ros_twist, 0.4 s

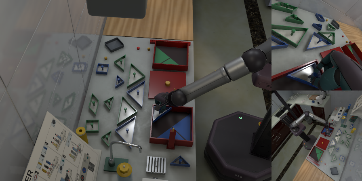R 544 404 59, 0 0 -100, 81 -59 0, 3, tips 15 34 124, 16 60 126, 6 45 63, -10 43 56, -22 42 51. Base. Camera 288 1352 1363, 25 -60 -76, -93 -38 0

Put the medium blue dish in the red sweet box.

twist: {linear: {x: 0.000, y: 0.002, z: -0.032}, angular: {x: 0.00, y: 0.00, z: 0.00}}
gripper: {position: 0.000}
thumb: {thumb_x: 0.000, thumb_y: 0.000, thumb_z: 0.000}
index: {index_x: 0.000, index_y: 0.000, index_z: 0.000}
middle: {middle_x: 0.000, middle_y: 0.000, middle_z: 0.000}
ring: {ring_x: 0.000, ring_y: 0.000, ring_z: 0.000}
little: {little_x: 0.000, little_y: 0.000, little_z: 0.000}
cmd_vel: {linear: {x: 0.000, y: 0.000}, angular: {z: 0.000}}
